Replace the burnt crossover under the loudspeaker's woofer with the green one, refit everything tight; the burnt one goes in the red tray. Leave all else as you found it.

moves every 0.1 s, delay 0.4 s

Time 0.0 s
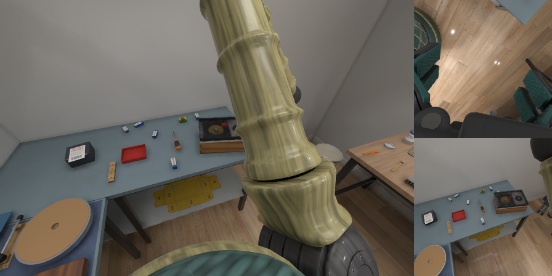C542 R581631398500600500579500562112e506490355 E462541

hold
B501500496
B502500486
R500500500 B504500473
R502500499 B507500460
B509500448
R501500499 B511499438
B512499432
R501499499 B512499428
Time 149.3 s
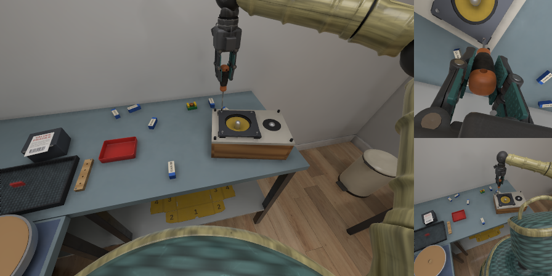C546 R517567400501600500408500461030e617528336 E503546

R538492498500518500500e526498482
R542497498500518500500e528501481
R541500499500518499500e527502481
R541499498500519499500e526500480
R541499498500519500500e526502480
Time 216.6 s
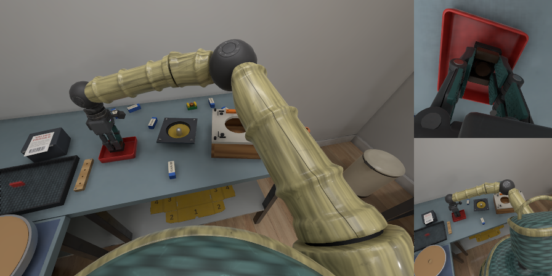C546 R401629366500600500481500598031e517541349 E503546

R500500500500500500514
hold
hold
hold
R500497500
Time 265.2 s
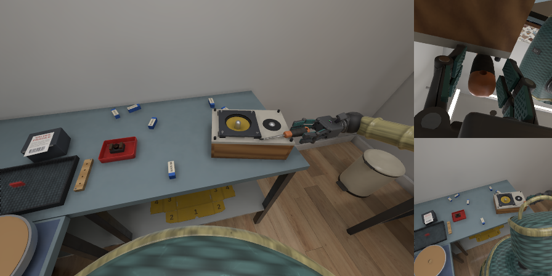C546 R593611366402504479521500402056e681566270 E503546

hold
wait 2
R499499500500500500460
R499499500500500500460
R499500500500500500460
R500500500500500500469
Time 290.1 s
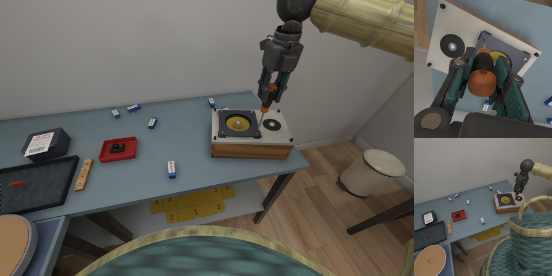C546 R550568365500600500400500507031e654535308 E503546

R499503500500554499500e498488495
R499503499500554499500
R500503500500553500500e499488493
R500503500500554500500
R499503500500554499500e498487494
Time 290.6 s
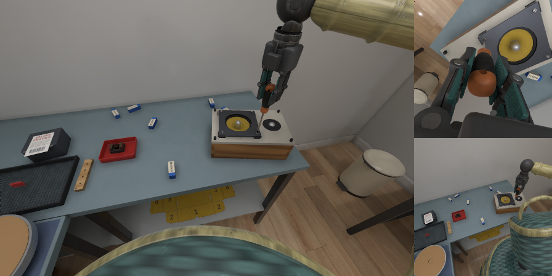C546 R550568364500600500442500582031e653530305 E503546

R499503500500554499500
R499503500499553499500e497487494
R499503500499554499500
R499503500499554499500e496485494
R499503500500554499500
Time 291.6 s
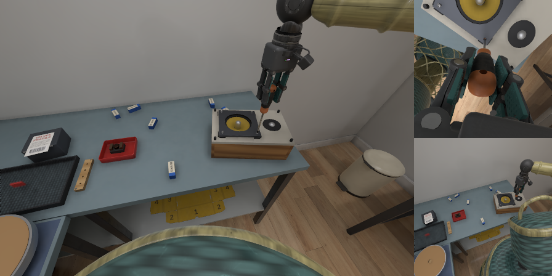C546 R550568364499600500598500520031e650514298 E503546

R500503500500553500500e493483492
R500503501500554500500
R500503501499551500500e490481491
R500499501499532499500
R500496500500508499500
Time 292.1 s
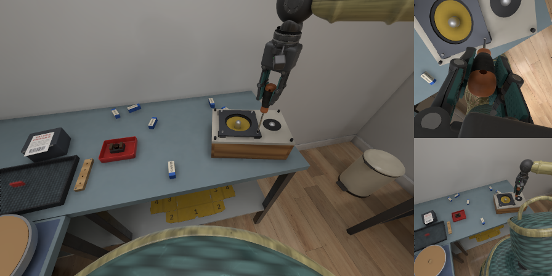C546 R550568364499600501571501430031e647505293 E503546

R500495500500481500500e504507504
R499497499500459500500e509517509
R500500500500449500500
R500500500500448500500e509520510
R499499499500448500500
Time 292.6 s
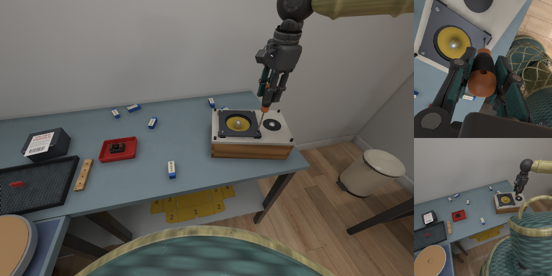C546 R550567364500600501527501404031e643497289 E503546

R499500499500447501500e507519510
R500500500500447501500
R500500500500448500500e506518509
R500500499500448500500
R499500499500447500500e504517509
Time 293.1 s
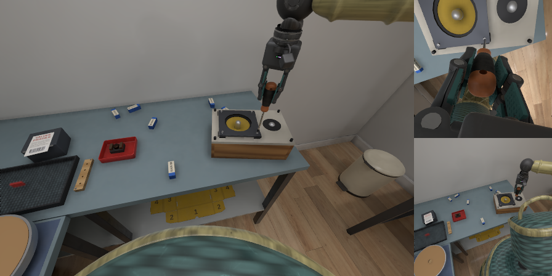C546 R550567364500600500594500466031e648507294 E503546

R500500500500447500500
R501500500500447500500e503516508
R500500500500447500500
R499500500500447500500e503515508
R499499500500448500500
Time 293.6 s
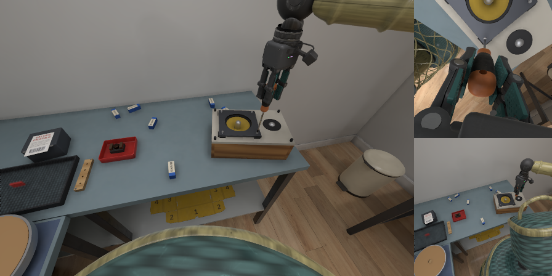C546 R550567364500600500580500559031e651516299 E503546

R500500500500448500500e502515508
R500500500500447500500
R500500500500447500500e502514507
R500500500499448500500
R499500500499448501500e501513506
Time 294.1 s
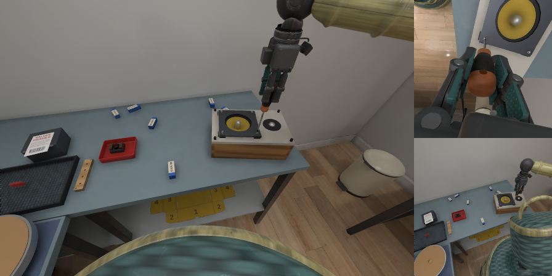C546 R550567364500600500495500600031e652524303 E503546

R499499501500447501500
R500500501500448500500e501513506
R499499500500448500500
R499501500500451500500e501514506
R499504500500469500500
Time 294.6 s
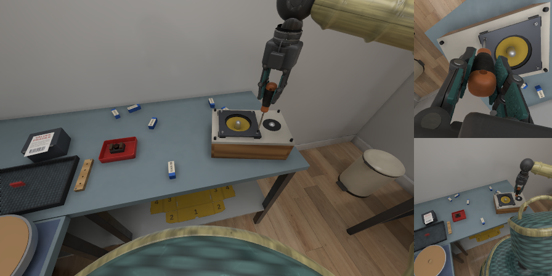C546 R550567364500600500409500541031e653532307 E503546

R500507500500489500500
R500505500
hold
hold
R500503500
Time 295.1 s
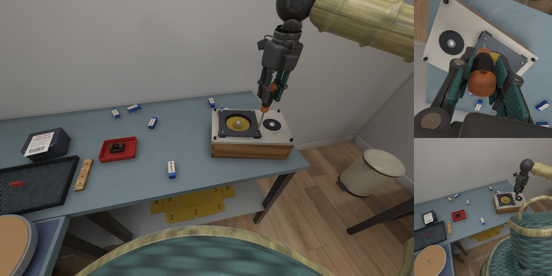C546 R550568365500600500403500476031e654538309 E503546

R500503500500504500500
R500503500500522499500
R500503500499542499500e500492497
R500503500499552499500
R500503499500554499500e500489495
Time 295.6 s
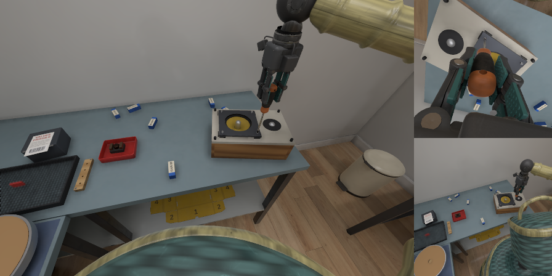C546 R550568365500600501403500478031e654538309 E503546

R499503499500554499500
R499503500500553499500e499489495
R500503500499553500500
R500503500500554500500e500489493
R499503499500554499500
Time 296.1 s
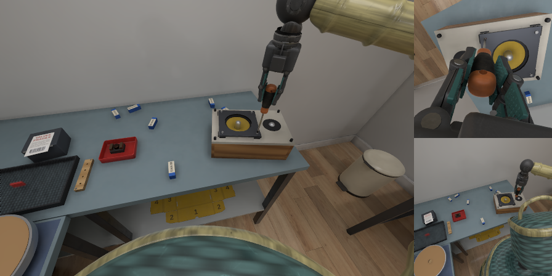C546 R550568364500600501416500554031e654534307 E503546

R499503500500554499500e498487494
R499503500500554499500
R500503500500554499500e498488494
R499503500500554499500
R499503500500554499500e497486494
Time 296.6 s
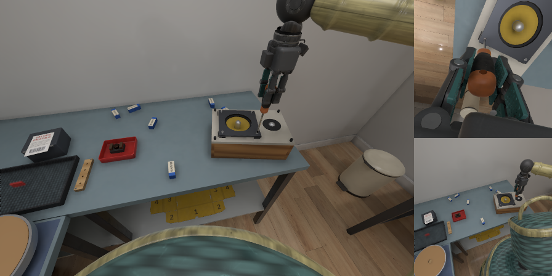C546 R550568364500600500507500600031e653525303 E503546

R499503500500553499500
R500503501499553499500e496486494
R500503501499554500500
R500503500500554499500e495484492
R499503500500554499500
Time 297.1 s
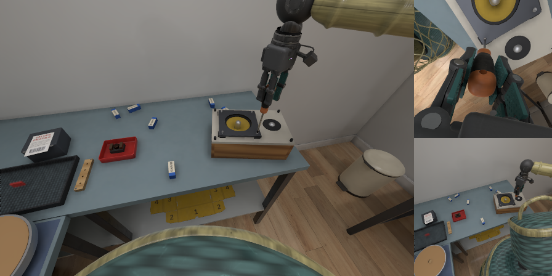C546 R550568364500600500587500548031e651517299 E503546

R499503500499554499500e493483493
R499503501499554499500
R500503501499554500500e493483492
R500503500500554500500
R500503500500550499500e491483492
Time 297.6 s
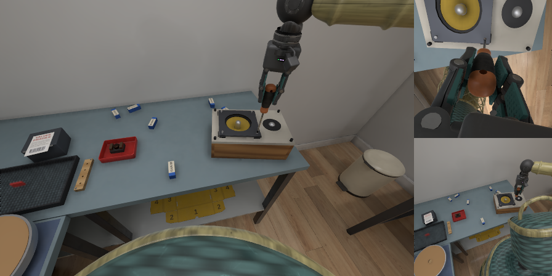C546 R550568364499600500593501463031e649510296 E503546

R500499501499532499500
R500496501499509500500
R501495500500481500500
R500497499500459500500e508515508
R499499499500449500500
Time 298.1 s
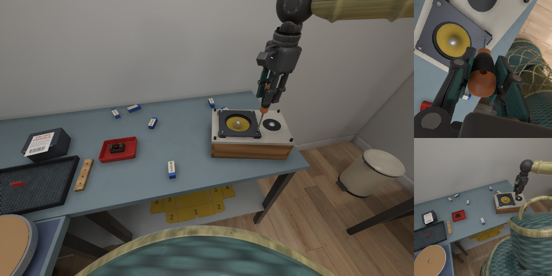C546 R550568365500600501523501403031e645499291 E503546

R500501500500447500500e509520510
R499500499500448500500
R499500499500448500500e507519510
R499500500500447501500
R501500500500447501500e506518508
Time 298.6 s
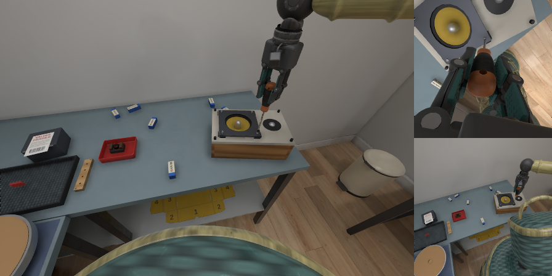C546 R550567364500600500574500432031e647504293 E503546

R500499499500448500500
R500500499500448500500e504517509
R499500500500448500500
R500500500500447500500e503515508
R500499500500447500500
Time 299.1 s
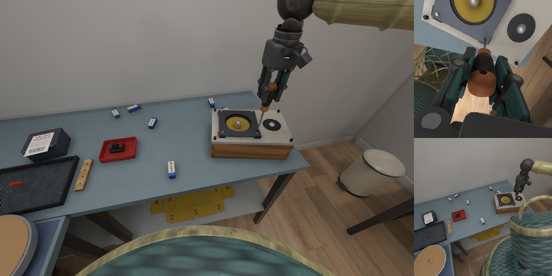C546 R550567364499600500597501524031e650514298 E503546

R500500500500447500500e503515507
R500500500500448500500
R500500500500448500500e502514507
R500500500500448500500
R500500500500448500500e502515507
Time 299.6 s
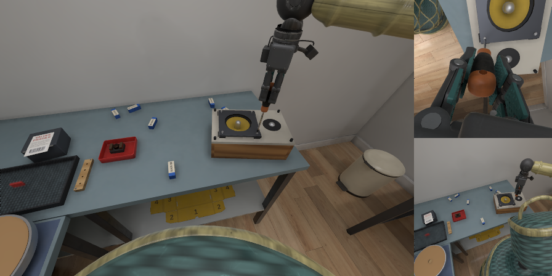C546 R550567364500600500523500597031e652524303 E503546

R499499500500447500500
R499500500499447500500e501514507
R500500500499448500500
R500500501500447501500e501514506
R499499501500447501500
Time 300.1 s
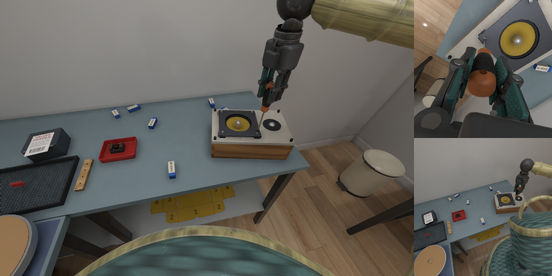C546 R550567364501600500432500573031e653531306 E503546

R499501500500451500500e500512506
R499504500500469500500e501506502
R499507500e501499498
hold
R500503499
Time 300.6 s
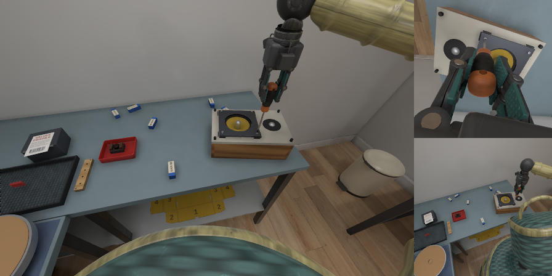C546 R550567365500600500401501485031e653538309 E503546

R500503500
hold
R500503500499504500500
R500503500499522500500
R499503500500541499500e500491496
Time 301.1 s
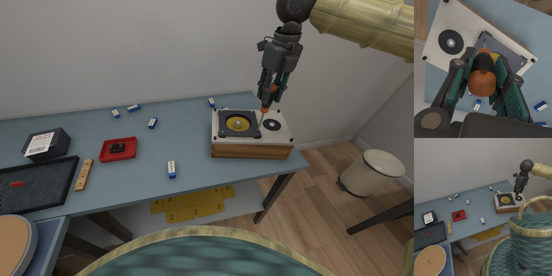C546 R550568365500600501403500476031e654537309 E503546

R499504499500550499500
R500504499500552500500e500491495
R500504500500553500500e500490495
R500504500499553500500e499489495
R499504500499552500500e499489494
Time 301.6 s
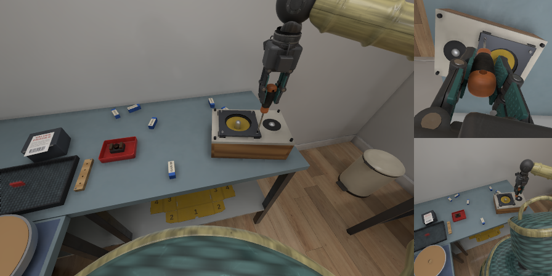C546 R550568365501600501401501516031e654535308 E503546

R499504500500552499500e498487494
R499505500500552500500e499488494
R499505500500553500500e499489494
R499505500500553499500e498488494
R499505500500553499500e498488494
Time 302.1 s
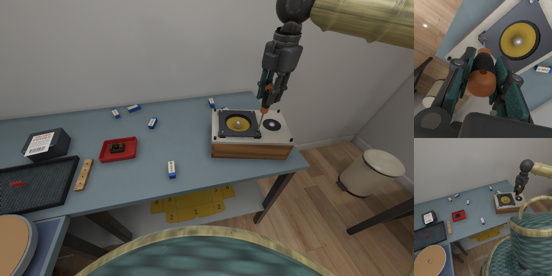C546 R550568364500600500465500594031e653527304 E503546

R499505500500553500500e497487494
R500505500499552500500e497487494
R500505501499552500500e496487494
R499506500499552499500e495486494
R499506500499553499500e495485494
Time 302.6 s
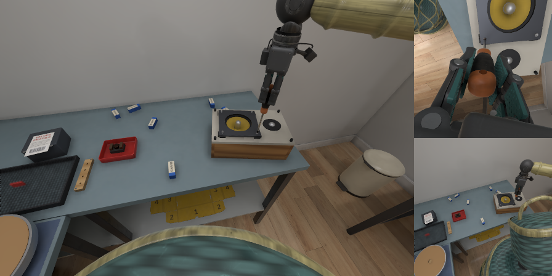C546 R550568364500600500550500587031e652521301 E503546

R499506500499553500500e495485493
R500506501499553500500e494485493
R499506501499553500500e494485493
R499506501499553500500e493484493
R499507501499554500500e492483493
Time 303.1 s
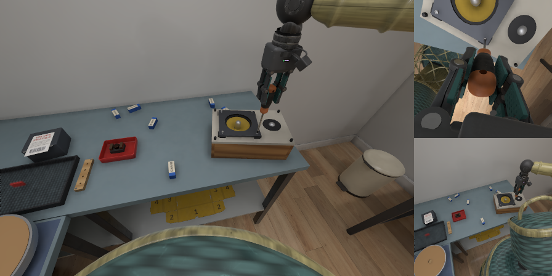C546 R550569364499600501600501499031e650512296 E503546

R500507501499555500500e492482492
R500507501500551500500e492483492
R500506500500533500500
R501506500
R501506501499505500500
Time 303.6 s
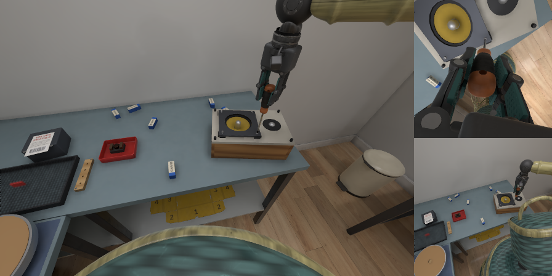C546 R550569364499600500565501424031e647504293 E503546

hold
R500505501
R500499500500499499500
R499492502500495500500
R491484511500489500500
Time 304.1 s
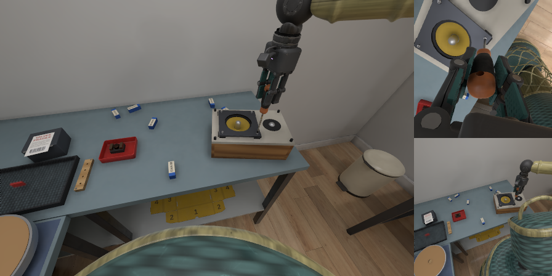C546 R550569364499600500534501406031e644499290 E503546

R480482520500484500500e482497520
R472489528500482499500e475499530
R469497533501481500500e471500534
R468500534501481500500e470501535
R467500534501482500500e469504534
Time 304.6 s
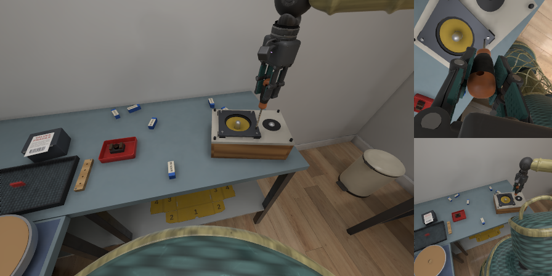C546 R546563369499600500548500412030e640498295 E503546

R467500534500482501500
R467501534500482501500
R467500534501482500500e467507531
R469500532501479500500
R481500520501468501500
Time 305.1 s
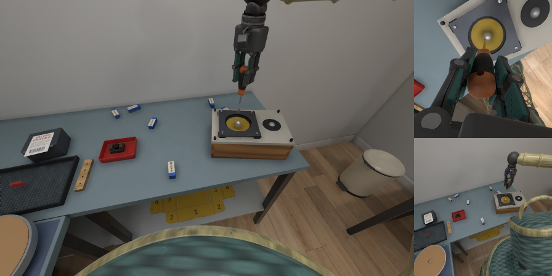C546 R529562387500600499575500434030e623499313 E503546

R494500506501457501500e501517512
R502499499501451501500e509520509
R502500499500451500500
R499501500500450500500e506518509
R499499499500450500500
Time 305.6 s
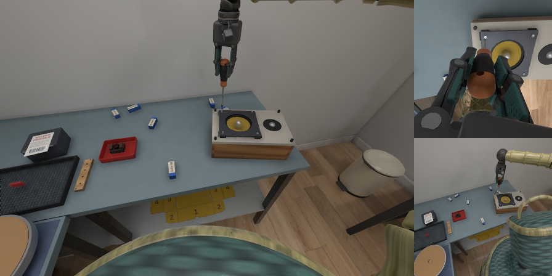C546 R516563399500600499596500473030e611503324 E503546

R501500499500450500500e505518508
R501500499500450500500
R500501500500450500500e503517508
R500499500499450500500
R500500500499450500500e502516507
